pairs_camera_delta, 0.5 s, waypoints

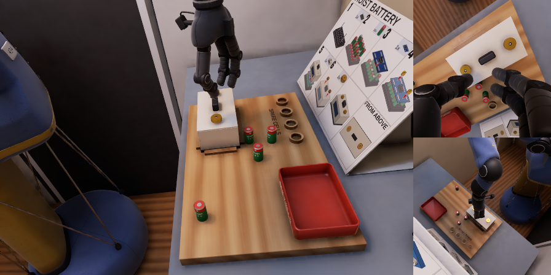R 31 -126 668, 15 75 64, 56 -60 57, 31, tips 0 -27 177, 15 26 178, -15 26 178. Base. Camera 515, -15 -76 -64

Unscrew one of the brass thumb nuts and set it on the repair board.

position x=-15 y=+42 z=-8 rotation rx=+8.1 ry=+39.0 rz=+33.1 grip=+1 thumb thumb_x=+0 thumb_y=+1 thumb_z=+0 index index_x=+0 index_y=+0 index_z=+0 middle middle_x=+0 middle_y=+0 middle_z=+0 | base forward=+0 left=+0 turn_left=+0.0
